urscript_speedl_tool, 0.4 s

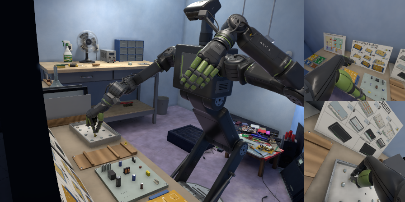R -249 463 1012, -1 100 0, -94 -1 -33, 0, tips 14 39 125, 17 50 125, 6 44 73, -10 40 65, -21 39 59. L 114 126 683, -53 83 15, 25 -1 97, 96, tips 15 12 123, 21 -106 124, 4 -106 125, -13 -107 122, -28 -104 102. Base. Camera 513, 1 29 96, 100 -5 0

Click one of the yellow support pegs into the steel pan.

speedl(in_tool([-0.014, -0.005, -0.001, 0.02, 0.39, -0.05]), a=5) # right
rq_move(242) # right
set_thumb([0.000, -0.031, 0.000]) # right
set_index([-0.004, 0.040, 0.005]) # right
set_middle([0.000, 0.000, 0.003]) # right
set_ring([0.000, 0.000, 0.002]) # right
set_little([0.000, 0.000, 0.000]) # right
speedl(in_tool([0.000, 0.000, 0.000, 0.00, 0.00, 0.00]), a=5) # left
rq_move(0) # left
set_thumb([0.000, 0.000, 0.000]) # left
set_index([0.000, 0.000, 0.000]) # left
set_middle([0.000, 0.000, 0.000]) # left
set_ring([0.000, 0.000, 0.000]) # left
set_little([0.000, 0.000, 0.000]) # left
set_base([0.000, 0.000, 0.000])
